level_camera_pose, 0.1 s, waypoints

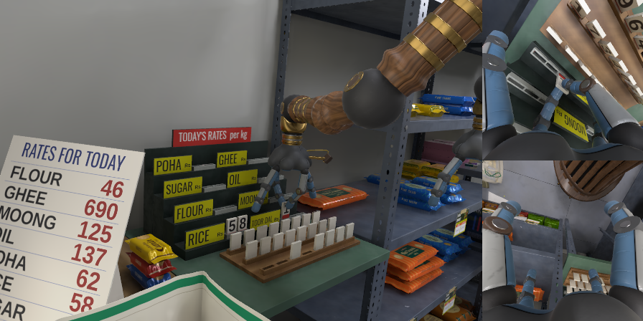R 604 256 928, 0 100 0, -98 0 -19, 195, tips 0 -110 179, 109 0 179, 0 109 179, -109 0 179. L 160 348 1106, 0 100 0, 66 0 -75, 3, tips 0 11 179, 127 0 171, 0 -11 179, -128 0 171. Base. Camera 436, 1 20 98, 100 -7 0
R651564482500600500402500481195t500500500i500500500m500500500r500500500 L540587527500600500566500425003t500500500i500500500m500500500r500500500 B500500500

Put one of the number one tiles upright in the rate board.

L540589527500600500566500425000t500496497m500507496
